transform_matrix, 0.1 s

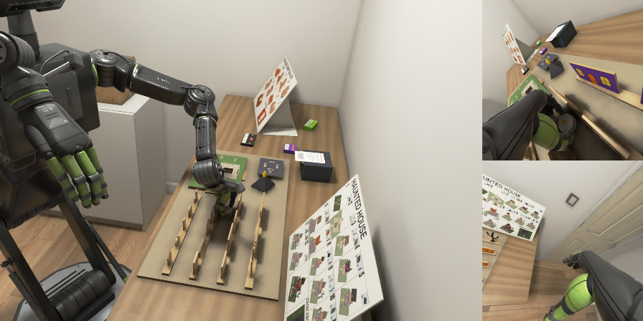R 534 -228 428, 0 0 -100, 100 0 0, 96, tips 15 -12 123, 21 106 124, 4 106 125, -13 107 122, -28 104 102. L 500 284 31, 0 0 -100, 8 -100 0, 20, tips 15 -23 124, 15 -71 126, 6 -44 74, -10 -40 66, -21 -39 59. Base. Camera 1039 -524 806, -45 73 -52, 83 56 7
right matrix: 0.000 1.000 -0.002 0.534 1.000 0.000 0.000 -0.228 0.000 -0.002 -1.000 0.428; gripper: 0.096; thumb: 0.015 -0.012 0.123; index: 0.021 0.106 0.124; middle: 0.004 0.106 0.125; ring: -0.013 0.107 0.122; little: -0.028 0.104 0.102
left matrix: 0.996 0.084 -0.001 0.500 0.084 -0.996 -0.005 0.284 -0.002 0.004 -1.000 0.031; gripper: 0.020; thumb: 0.015 -0.023 0.124; index: 0.015 -0.071 0.126; middle: 0.006 -0.044 0.074; ring: -0.010 -0.040 0.066; little: -0.021 -0.039 0.059
base: 0.000 0.000 0.000

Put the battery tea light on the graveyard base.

right matrix: 0.000 1.000 -0.001 0.534 1.000 0.000 0.000 -0.228 0.000 -0.001 -1.000 0.428
left matrix: 0.996 0.084 -0.001 0.500 0.084 -0.996 -0.005 0.284 -0.002 0.005 -1.000 0.032; gripper: 0.004; thumb: 0.015 -0.029 0.124; index: 0.016 -0.066 0.125; middle: 0.006 -0.044 0.072; ring: -0.010 -0.040 0.063; little: -0.021 -0.039 0.057
